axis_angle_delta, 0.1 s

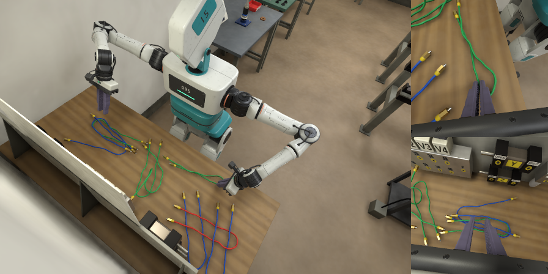R 400 -300 239, 36 0 -93, 2 -100 1, 24. L 290 331 22, 0 -46 -89, -100 0 0, 5. Base. Camera 767 444 1095, -51 -26 -82, -56 83 9

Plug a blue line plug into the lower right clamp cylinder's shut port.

right position: 0.0 0.2 0.2; rotation: 0.25 0.36 -0.90 1.3
left position: 0.0 0.0 -0.1; gripper: 2.6
base: 0.0 0.0 0.0
